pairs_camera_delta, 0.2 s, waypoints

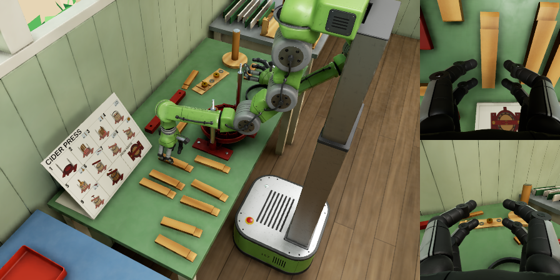R 192 -354 1736, -68 -53 50, 73 -51 45, 42, tips 18 -29 146, 18 29 146, -18 29 146, -18 -29 146. L -164 63 1543, 0 68 73, -47 65 -61, 43, tips 18 29 147, 18 -29 147, -18 -30 146, -18 30 147. Base. Camera 1228, 0 -68 -73

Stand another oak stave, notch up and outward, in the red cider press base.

R: position x=+0 y=+0 z=+0 rotation rx=-0.1 ry=+0.0 rz=+0.0 grip=-1 thumb thumb_x=+0 thumb_y=+0 thumb_z=+0 index index_x=+0 index_y=+0 index_z=+0 middle middle_x=+0 middle_y=+0 middle_z=+0 ring ring_x=+0 ring_y=+1 ring_z=+0 | L: position x=+0 y=+7 z=+8 grip=-1 thumb thumb_x=+0 thumb_y=+0 thumb_z=+0 index index_x=+0 index_y=+0 index_z=+0 middle middle_x=+0 middle_y=+0 middle_z=+0 ring ring_x=+0 ring_y=+0 ring_z=+0 | base forward=+0 left=+0 turn_left=+0.0
